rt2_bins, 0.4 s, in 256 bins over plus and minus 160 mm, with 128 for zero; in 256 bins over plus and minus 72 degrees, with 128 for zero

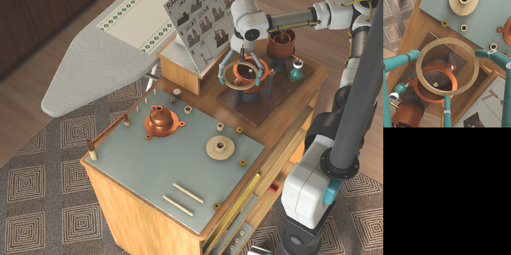R 472 -387 214, 0 1 -100, 100 0 0, 126, tips 0 -68 199, 60 35 200, -61 36 200. Base. Camera -146 678 1615, 37 -45 -81, -81 -58 -4

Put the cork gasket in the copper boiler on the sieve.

0 134 83 109 128 128 128 92 128 128 128 127 129 128 128 128 128 128 128 128
